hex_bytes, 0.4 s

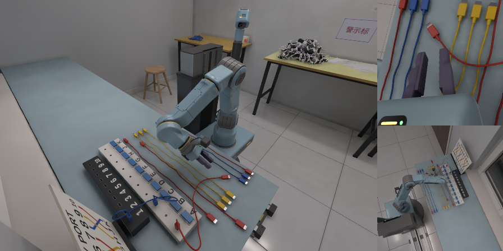R 78 489 412, 74 61 -30, -37 0 -93, 19. Base. Camera 555, 1 60 80, 100 -2 0

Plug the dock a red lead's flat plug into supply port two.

7EC806820800800800BCB800800800
